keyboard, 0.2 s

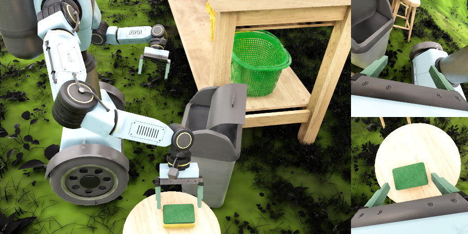R 20 857 601, 2 89 -45, -100 0 -4, 110. L -94 859 1298, -12 55 -83, -98 -19 2, 110. Camera 1360, 1 65 76, 100 -1 0

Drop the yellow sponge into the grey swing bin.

R> f17 s8 q1
